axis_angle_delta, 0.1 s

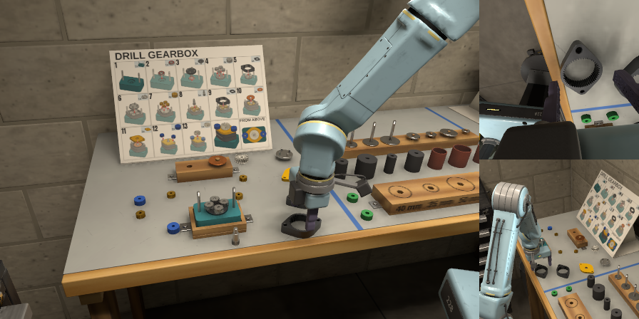R 465 -88 42, 0 0 -100, 39 -92 0, 70. Base. Camera 505 486 506, 15 -85 -50, -98 -18 1

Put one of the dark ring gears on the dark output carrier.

position: 0.0 -0.1 -0.4; rotation: 0.13 0.99 0.03 0.1
base: 0.0 0.0 0.0
